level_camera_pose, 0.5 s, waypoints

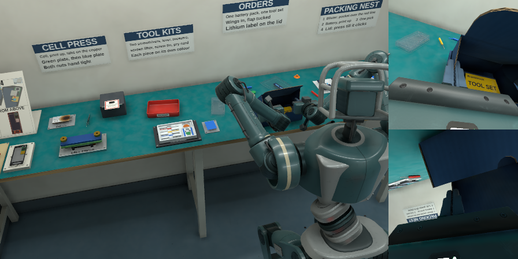R 432 1024 1372, -13 31 94, -99 -5 -12, 2. L 263 1025 1337, -21 30 93, 97 -4 24, 2. Base. Camera 1119, -3 65 76, 100 5 0
R608756593487531594401495488002 L566756584479530593597496524002 B500500500

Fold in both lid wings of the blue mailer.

R608755592486530594401497487014 L567756585479531593597497523003
